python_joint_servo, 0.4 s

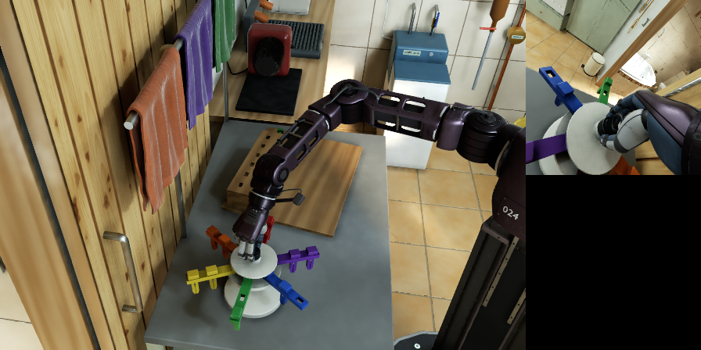R joints 88 76 -105 83 100 -37 -15, 513 -411 159, -1 -1 -100, 95 30 -1, 23, tips 12 21 104, 20 57 106, 5 56 105, -8 33 51, -18 33 46. Torso joints 754. Base. Camera 1052 212 1093, -51 -57 -65, -75 66 2
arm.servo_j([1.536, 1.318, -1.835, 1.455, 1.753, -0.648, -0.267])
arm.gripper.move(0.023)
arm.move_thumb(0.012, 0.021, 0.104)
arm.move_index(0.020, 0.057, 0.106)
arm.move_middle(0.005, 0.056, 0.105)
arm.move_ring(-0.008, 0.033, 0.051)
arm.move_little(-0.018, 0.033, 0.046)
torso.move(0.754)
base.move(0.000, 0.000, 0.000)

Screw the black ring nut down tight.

arm.servo_j([1.560, 1.304, -1.863, 1.680, 0.963, -0.853, 1.025])
arm.gripper.move(0.008)
arm.move_thumb(0.014, 0.036, 0.101)
arm.move_index(0.019, 0.047, 0.103)
arm.move_middle(0.005, 0.050, 0.103)
arm.move_ring(-0.008, 0.033, 0.049)
arm.move_little(-0.018, 0.033, 0.045)
